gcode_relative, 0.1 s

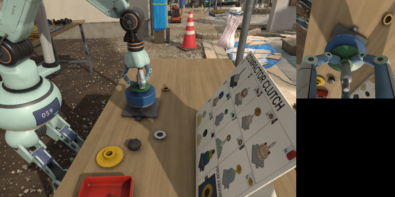R 493 115 111, 1 0 -100, 98 21 1, 28, tips 0 -23 131, 19 11 131, -19 11 131. Base. Camera 837 -500 480, -38 76 -52, 91 42 -6

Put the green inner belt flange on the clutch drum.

G91 G1 X0.0 Y0.0 Z0.0 A0.0 B0.0 C0.0 S32.8
M100 (thumb) 0.0 -1.8 0.0
M100 (index) 2.6 1.3 0.1
M100 (middle) -2.3 1.1 0.1
